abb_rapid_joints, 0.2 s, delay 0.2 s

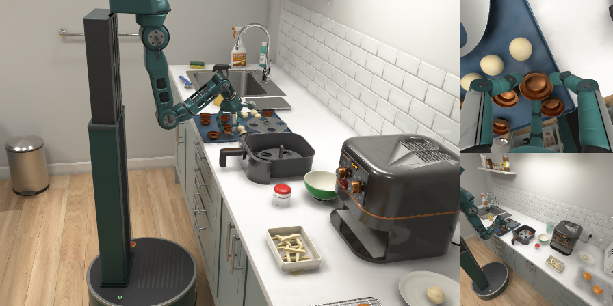R joints -14 2 127 17 -92 159, 399 115 45, 1 0 -100, -74 -67 0, 50, tips 0 -34 152, 28 16 152, -29 17 152. Torso joints 754. Base. Camera 255 -1823 878, 7 90 -44, 100 -5 5
MoveAbsJ [-14.2,2.3,126.6,17.5,-91.9,158.6], vmax, fine, tool0;
g_MoveTo 49.6;
Set_thumb [0.0,-33.7,151.5];
Set_index [28.2,16.3,151.6];
Set_middle [-28.7,16.6,151.5];
Set_torso [753.9];
Set_base [0.0,0.0,0.0];

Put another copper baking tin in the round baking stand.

MoveAbsJ [-5.1,14.5,128.2,27.7,-108.1,155.0], vmax, fine, tool0;
g_MoveTo 34.8;
Set_thumb [0.0,-17.6,146.4];
Set_index [7.2,4.3,142.6];
Set_middle [-8.2,4.6,143.0];
